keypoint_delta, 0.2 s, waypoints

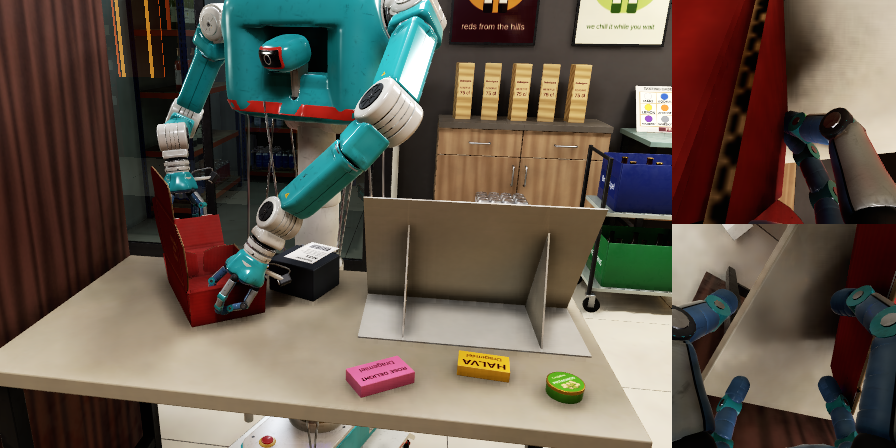R -372 436 1323, 12 97 -23, -33 -18 -92, 85, tips 0 -49 123, 49 0 123, 0 49 123, -49 0 123. L -221 505 1000, -54 83 -16, 81 46 -37, 10, tips 0 5 120, 18 0 119, 0 -18 121, -7 0 121. Base. Camera 535, 0 31 95, 100 -1 0

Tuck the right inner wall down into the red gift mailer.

R521482456502501505499500497t500500500i500500500m500500500r500500500 L500502501491494503507503495t496476479i477505483m489525485r531504473 B500500500
